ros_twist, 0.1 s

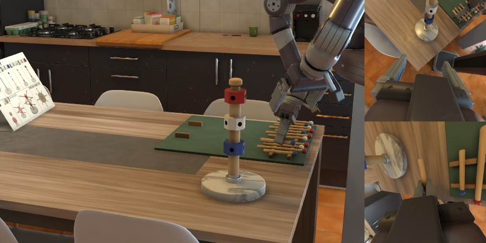R 264 -269 840, 44 25 -86, -51 -72 -47, 11. L 453 179 1099, 5 -62 -79, -100 -8 0, 94. Base. Camera 1072 1366 1445, -26 -92 -29, -96 27 -1

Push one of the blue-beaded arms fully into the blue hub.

right_twist: {linear: {x: 0.122, y: 0.227, z: 0.039}, angular: {x: 0.49, y: -0.39, z: -0.04}}
right_gripper: {position: 0.000}
left_twist: {linear: {x: 0.000, y: 0.000, z: 0.000}, angular: {x: 0.00, y: 0.00, z: 0.00}}
left_gripper: {position: 0.094}
cmd_vel: {linear: {x: 0.000, y: 0.000}, angular: {z: 0.00}}
